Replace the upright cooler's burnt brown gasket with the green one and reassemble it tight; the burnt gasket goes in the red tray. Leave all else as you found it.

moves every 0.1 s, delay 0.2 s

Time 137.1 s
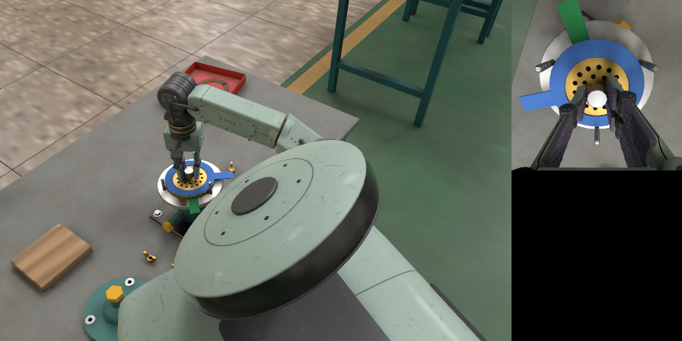C545 R454707463500600500401500513029e534664424

hold
hold
R500498500
R500487500
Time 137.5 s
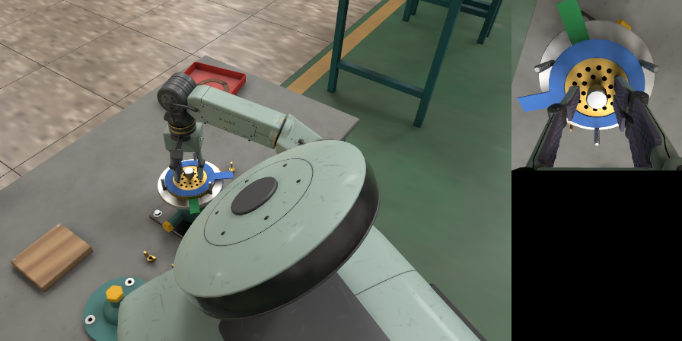C545 R454707463500600500401500513045e534664424

R499477498
R495476488500498500500
R489482476500496500509
R482495463500494500500
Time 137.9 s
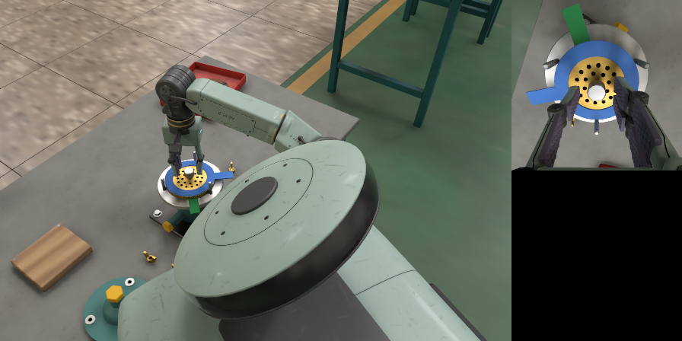C545 R453699461499600500401499511045e532661423

R477507453500492499500e496493498
R475513449500490500500
R475515448499489500500e489507510
R475517448499489500500e484516518
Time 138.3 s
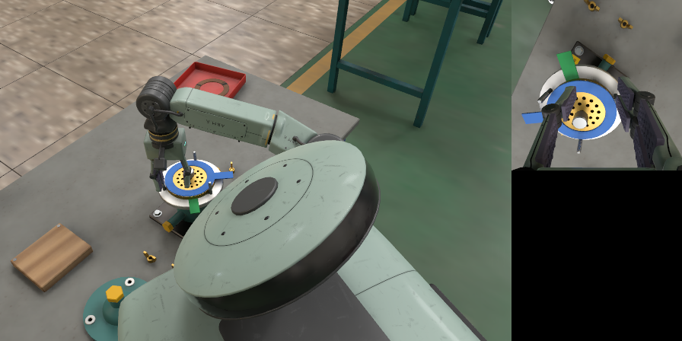C545 R443701440500600501400500497054e530658423

R475518448499488500500
R475518448499487500500
R475518449499488500500
R475518448499489501500e462511518
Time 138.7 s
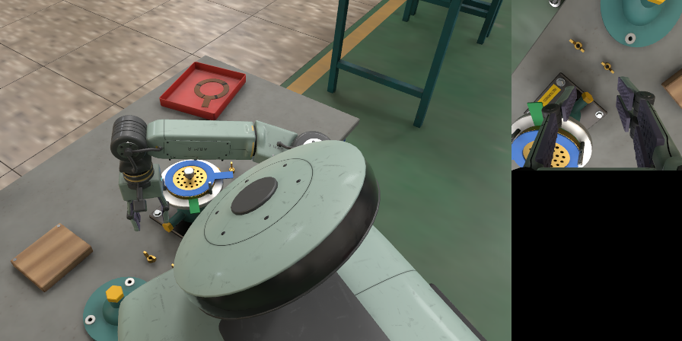C545 R433708420500600501402501482054e521661429

R475518448499489501500e458512518
R477516454499491500500e458505512
R480514459500493500500e456511512
R485510470500495501500e466512509
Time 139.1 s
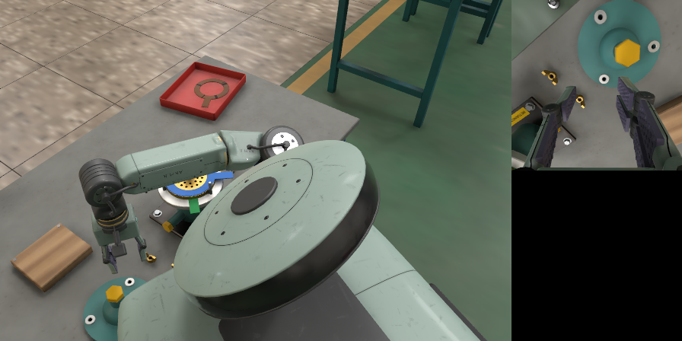C545 R421716396501600501406501465054e504664435

R491507481499497501500
R496503491
hold
hold
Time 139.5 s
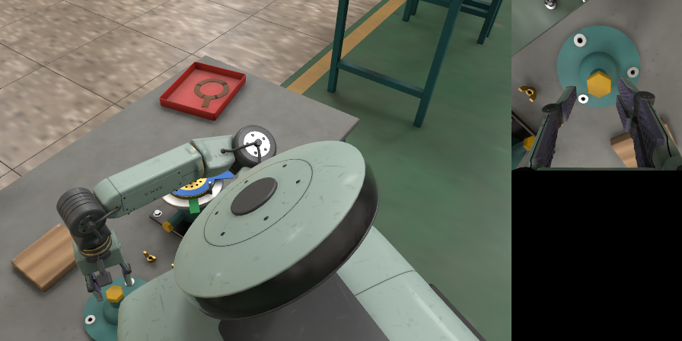C545 R418719389500600501408500462054e493666438

hold
R499509500
R499517500500499500500
R499519500
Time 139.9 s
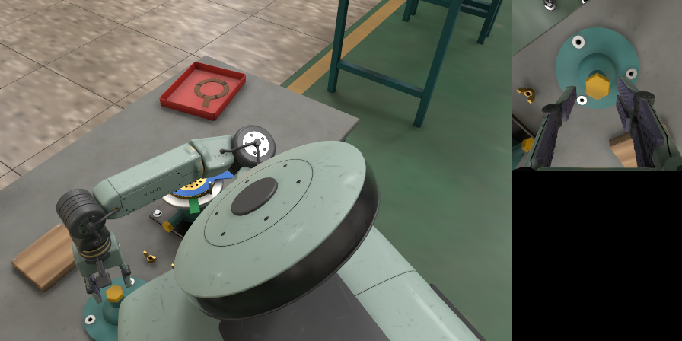C545 R418721389500600500408500462054e493667438

R500516500
R500510500
R500504500
hold
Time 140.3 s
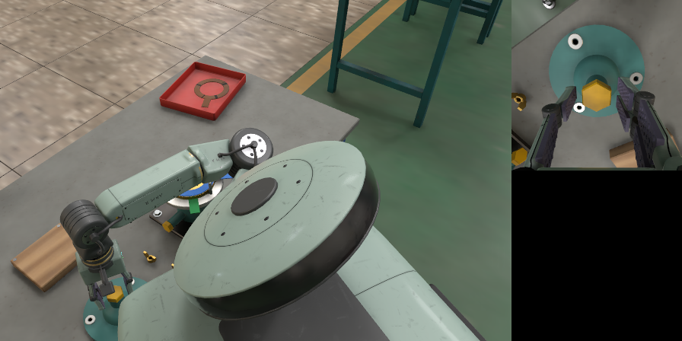C545 R417727389500600500408500461054e492670439

hold
R500500500500500500460
R500500500500500500460
R500500500500500500460
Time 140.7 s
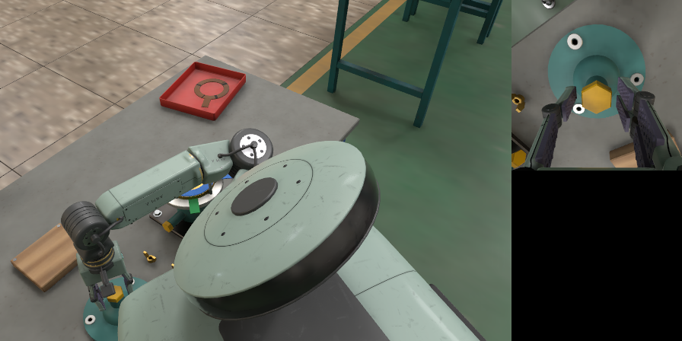C545 R418727389500600500408500461050e492670439

R500500500500500500460
R500500500500500500461
hold
hold
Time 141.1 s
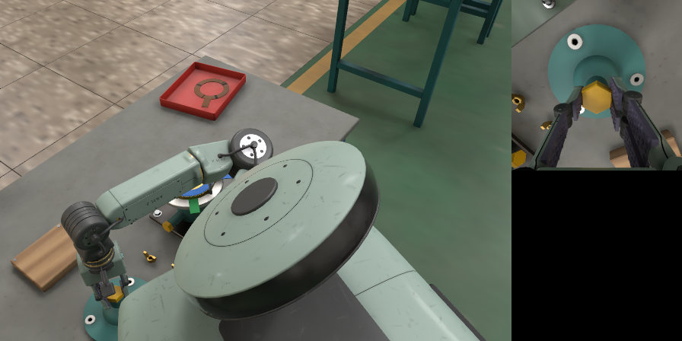C545 R418727389500600500408500461034e492670439

hold
hold
hold
R501491502
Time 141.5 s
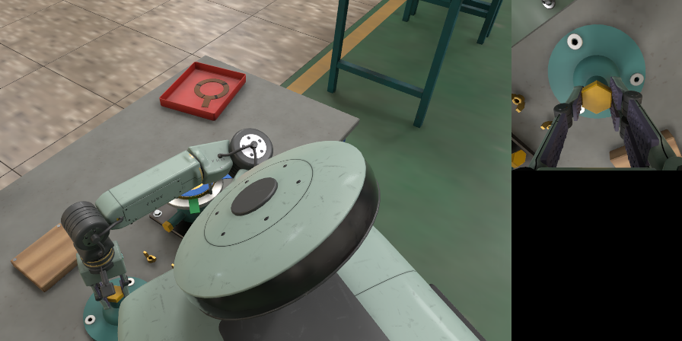C545 R418727389500600500408500461034e492670439

R503482506
R507472514
R511465522500500500500
R513463529
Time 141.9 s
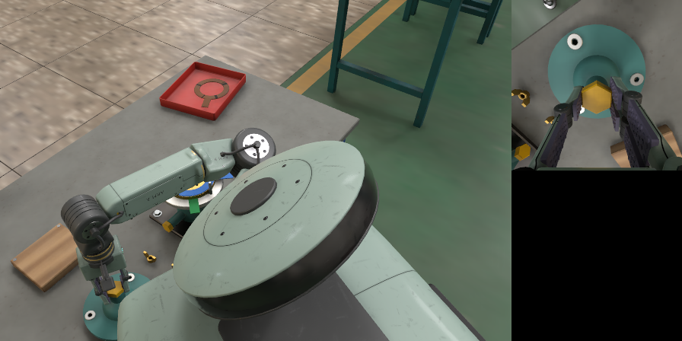C545 R419721392500600500408500461034e496669438

R516464533
R517467534
R516466535
R516466535e521494493
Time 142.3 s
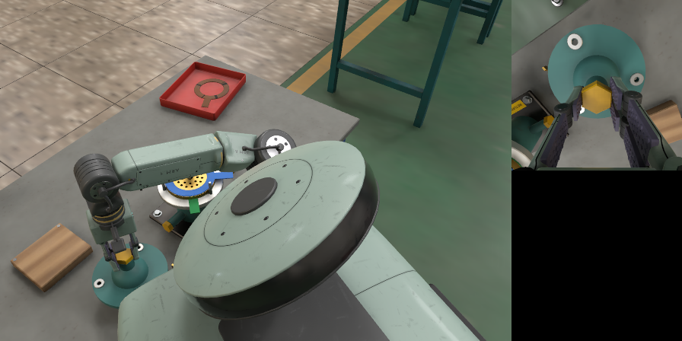C545 R426706406500600500408500461034e507669437

R517467534500501500500e524482486
R517466535e522481485
R517467536e515489490
R517473536e514489490
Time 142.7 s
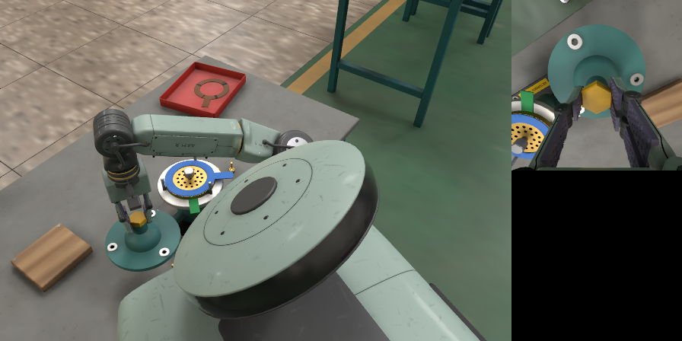C545 R433692421500600499408500461034e517664432

R518479537e515486487
R520485541e514495491
R521491543e511502496
R521496544e512495492
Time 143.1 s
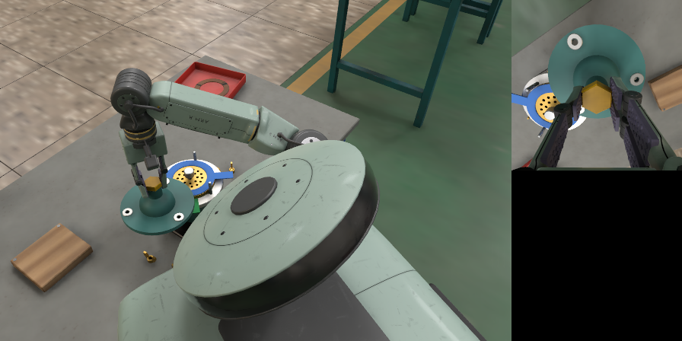C545 R442683438500600499408499461034e523660428

R521498544e510494492
R519498538501501500500e505500497
R516498533e502504501
R511498524e500503502
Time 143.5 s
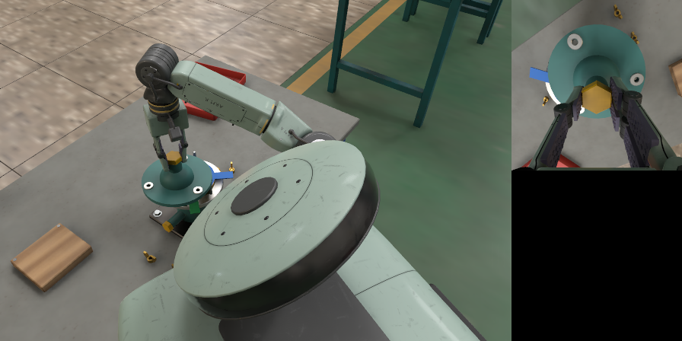C545 R451683456500600500408499462034e527660426

R507498515e499501501
R502498507
hold
hold
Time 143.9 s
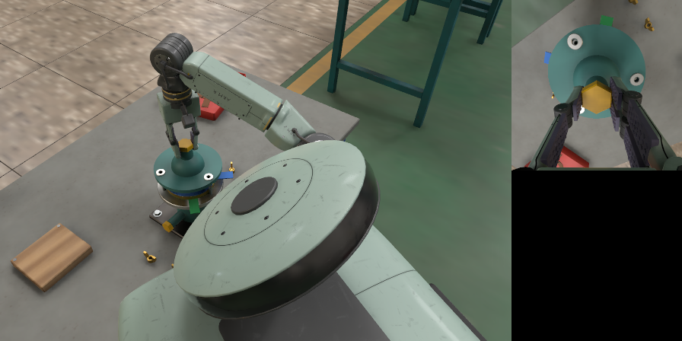C545 R455683464500600500407500462034e527661426

hold
R500497499
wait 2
R500497498
hold
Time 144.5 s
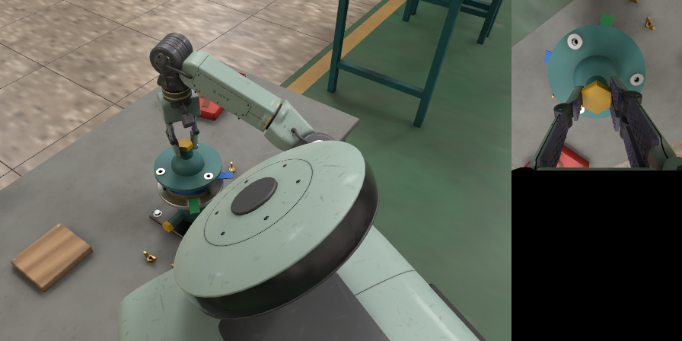C545 R454683464500600500407500462034e527661426

hold
hold
R501502500
R501507501
R501510501
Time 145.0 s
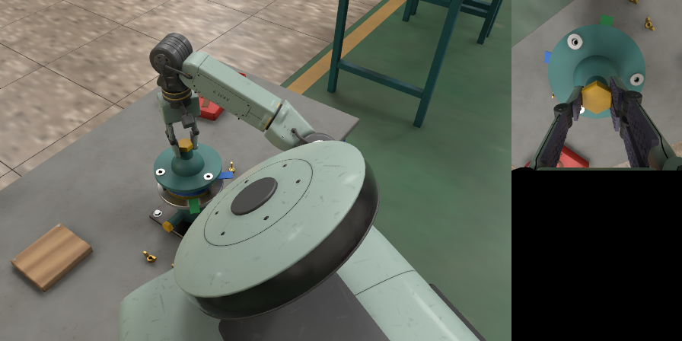C545 R454684463500600500407500462034e527662426

R500510500
R500510500
R501508500
R501506500
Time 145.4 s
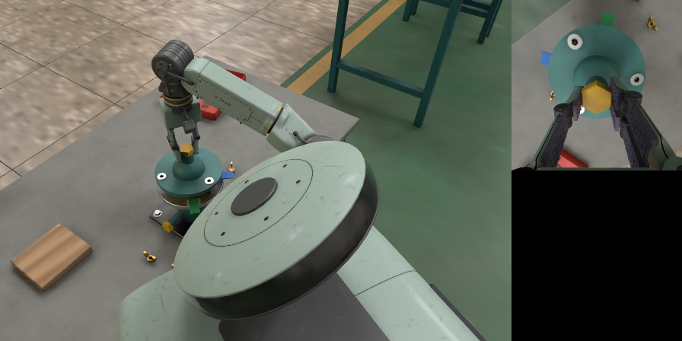C545 R454689463500600500408500462034e528665427

R501504500
R500501500
R500499500
hold
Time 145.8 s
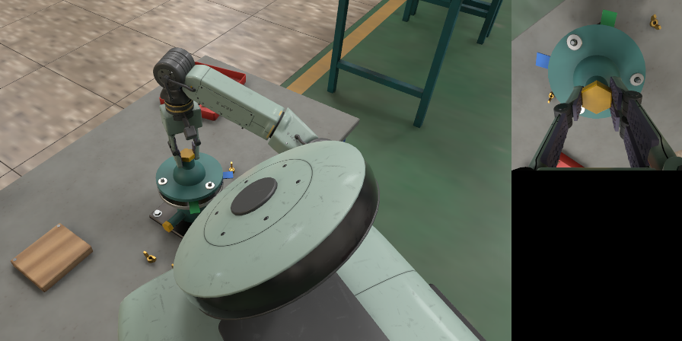C545 R454692463499600500408499462034e529666427

hold
R501501500500500500520
hold
hold
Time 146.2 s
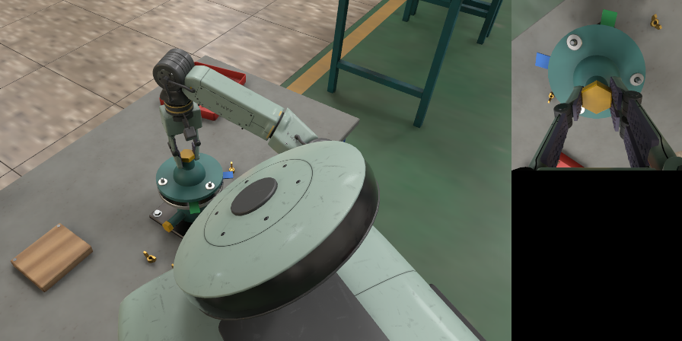C545 R454692463500600500408500462034e529666427

hold
R499500500
hold
R500493500
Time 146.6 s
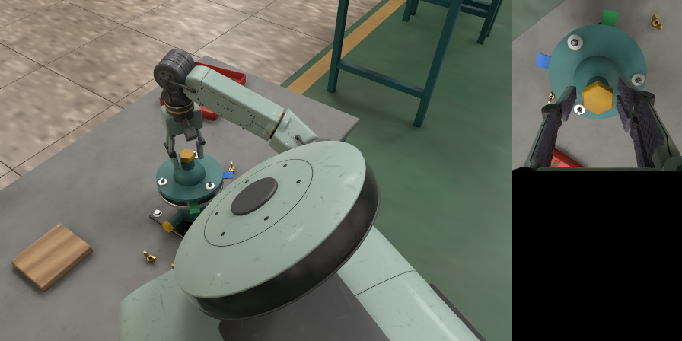C545 R455692463500600500408500462054e530666427

R500481500
R496475494500499500500
R490477484500497500500
R483489472500494500467
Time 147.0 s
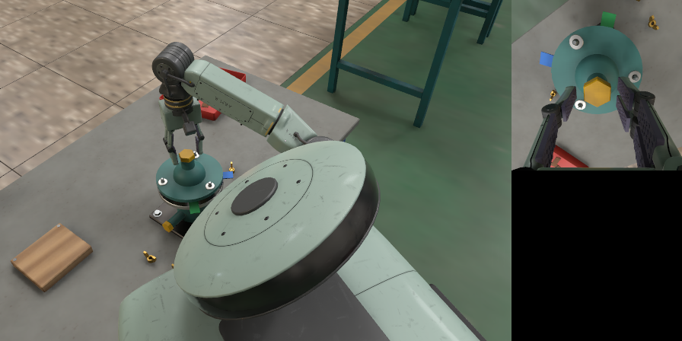C545 R454686463499600500408500461054e527663427

R476507461500490499500
R473523456500487499500e495505505
R475534458500485500500e496511507
R477542461499483500500e495518511
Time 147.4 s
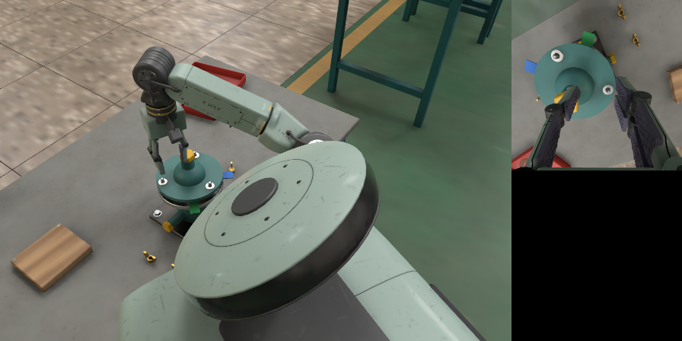C545 R444687447500600501414501449041e524662428

R480548466499483500500e493522513
R482552471499483501500e493526513
R486554477499484501500e495528512
R488555480499485500500
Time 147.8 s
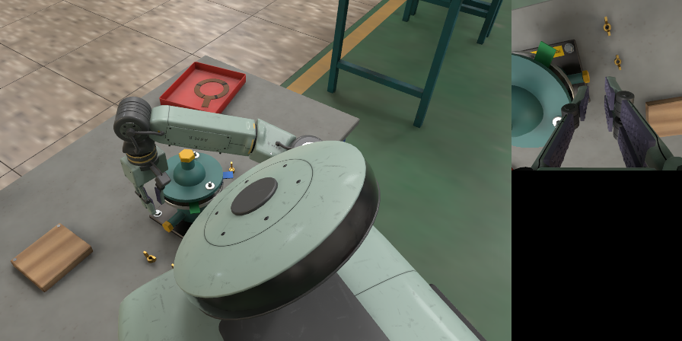C545 R435707432500600501429501429021e522670433

R490550483499488500500
R492541486500491501500
R495528491500494501500
R497515495
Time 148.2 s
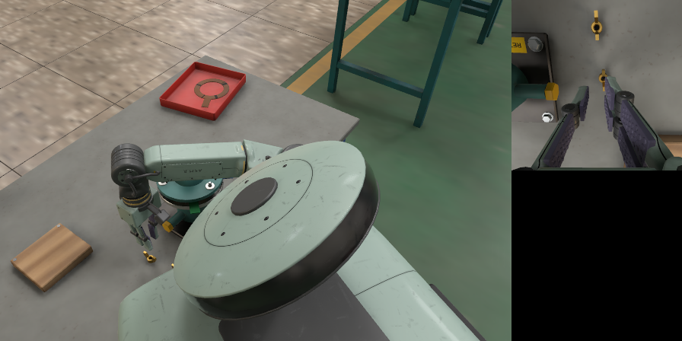C545 R430731424500600500445500416021e519682437

hold
hold
hold
hold
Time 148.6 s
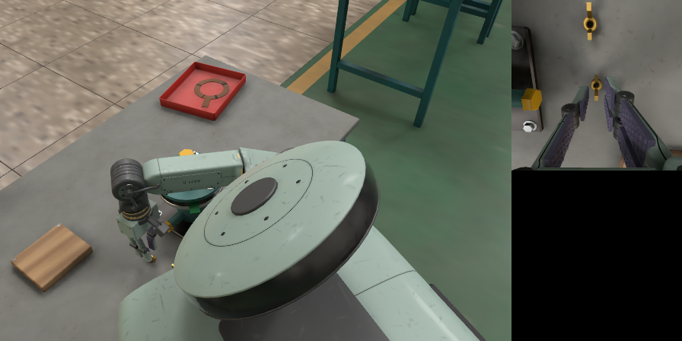C545 R430733423500600500446500416021e518684438

hold
R500500501
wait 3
R500511501
R499520501500499500500
R499516500
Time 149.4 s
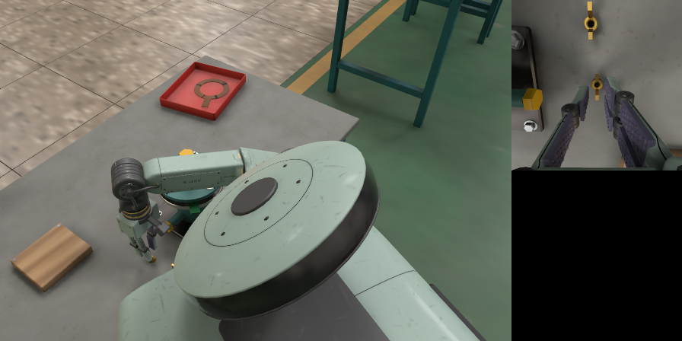C545 R430733424500600500446500416021e518685438

R500506500
hold
hold
R500500500500500500479
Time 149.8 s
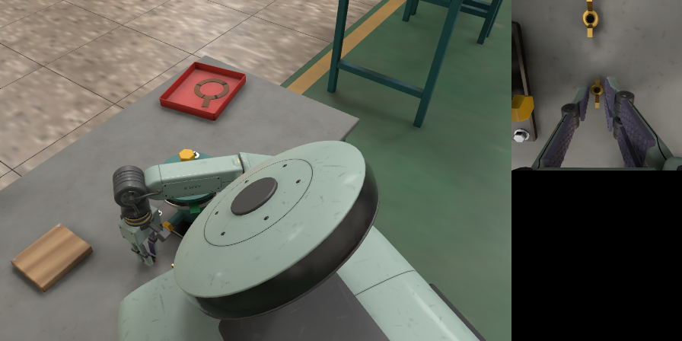C545 R429739424500600500447500415021e518687438

hold
hold
hold
hold
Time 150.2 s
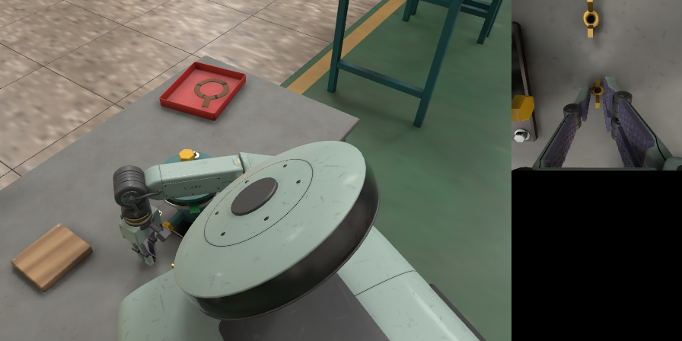C545 R429739424500600500447500415010e518687438

hold
hold
hold
hold
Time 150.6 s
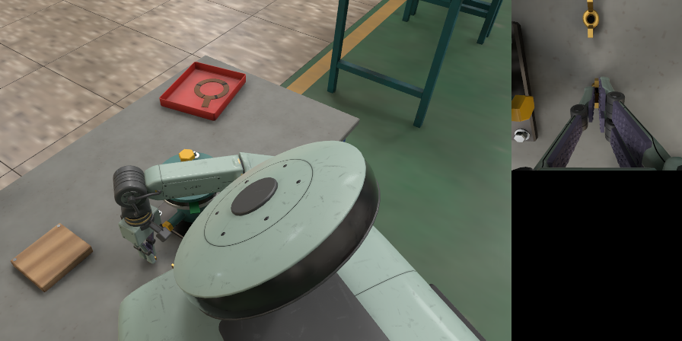C545 R429739424500600500447500415004e518687438

hold
R500491501500501500500
R501479504
R503467511500503500500
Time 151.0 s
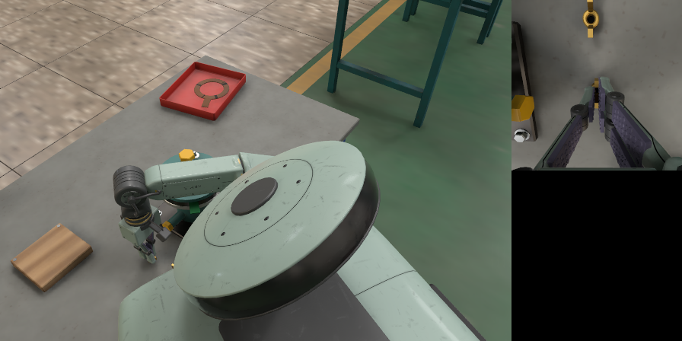C545 R429738424500600500446500416004e518686438

R505458519500506500500
R507453525500508500500
R507450528500508499500e506461487
R507450529500509499500e504458485
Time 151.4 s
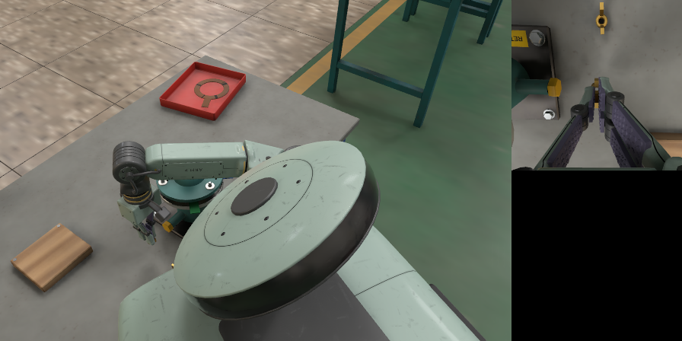C545 R432720431499600500440500420004e520678436

R507452529501509500500e501469488
R508461529500508500500e499482493
R508471530500506500500
R507479531501505500500
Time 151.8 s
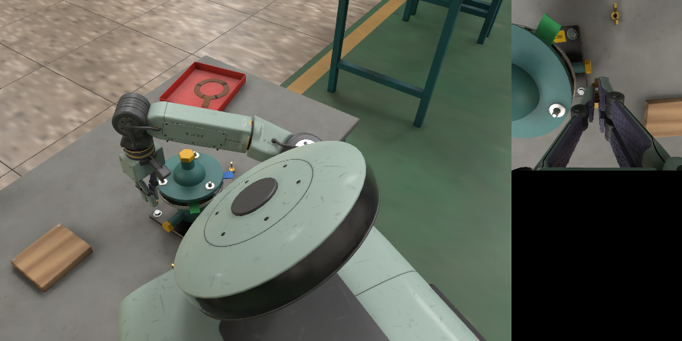C545 R435700444500600500430499428004e521665431

R507487529501504500500
R505498520500503499500
R503506511
R501507504
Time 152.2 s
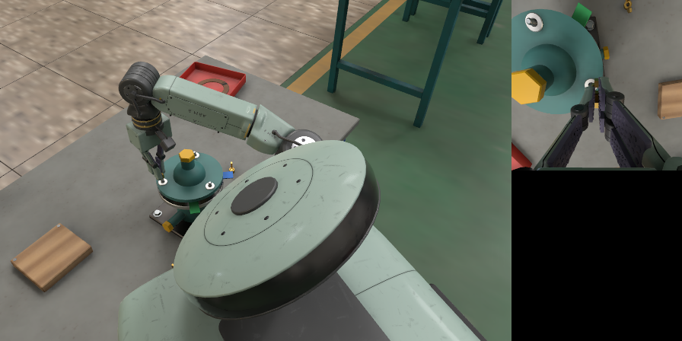C545 R438694455500600499426499433004e519663431

R500503501501500500500
hold
hold
R500503499
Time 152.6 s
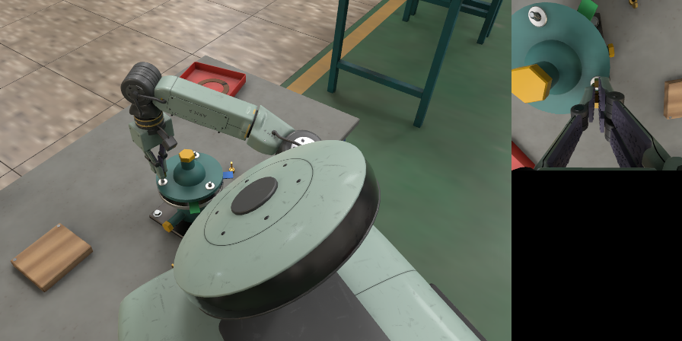C545 R438696457500600500426500433004e520664431

R500507499
R500509500
R500508500500504500500
R500504500500523500500
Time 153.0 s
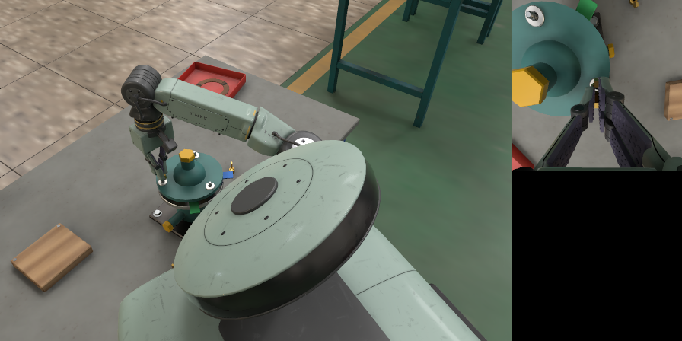C545 R438699456500600500425500434004e520665431

R501501500500544500500
R501501500500554501500e504479487
R501501500500553500500e503484490
R501501500500533500500
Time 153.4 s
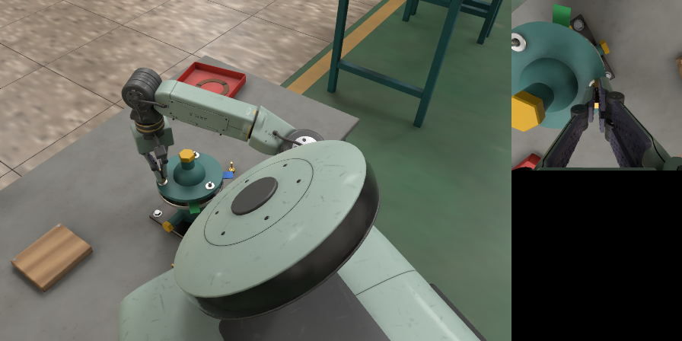C545 R438699456500600500400500491004e521660428

R500501500500511500500
hold
hold
R500501500500500500514
